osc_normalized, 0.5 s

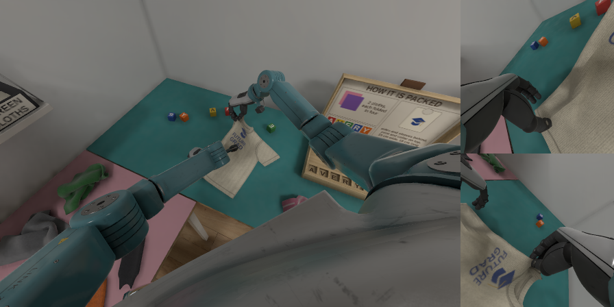R 578 -299 899, 0 0 -100, 79 61 0, 0, tips 12 45 122, 21 54 125, 3 56 125. L 477 -88 814, 0 0 -100, -92 -40 0, 47, tips 15 -16 124, 21 -77 125, 4 -78 126. Base. Head -26 56. Camera 109 -32 1425, 50 -25 -83, -44 -90 0

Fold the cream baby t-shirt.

[0.000, 0.000, 0.000, 0.000, 0.000, 0.000, 1.00, 0.000, 0.000, 0.000, 0.000, 0.000, 0.000, 0.000, 0.000, 0.000, -0.001, -0.001, -0.056, 0.000, 0.000, 0.000, 0.03, 0.000, 0.000, 0.000, 0.000, 0.000, 0.000, 0.000, 0.000, 0.000, 0.000, 0.000, 0.000, 0.000, 0.000]
